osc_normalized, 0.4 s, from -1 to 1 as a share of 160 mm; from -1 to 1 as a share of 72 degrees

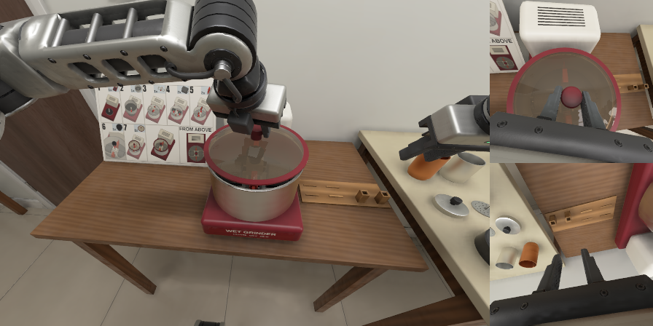R 411 -305 230, 50 -3 -87, 3 100 -2, 34. L 447 5 250, 55 -17 -82, -29 -96 0, 33. Base. Head 4 42. Camera 123 6 447, 74 5 -67, 7 -100 0

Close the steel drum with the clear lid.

[0.000, 0.000, 0.000, 0.000, 0.000, 0.000, 0.39, 0.006, -0.001, -0.112, 0.000, 0.000, 0.000, 1.00, 0.000, 0.000, 0.000, 0.000, 0.000]
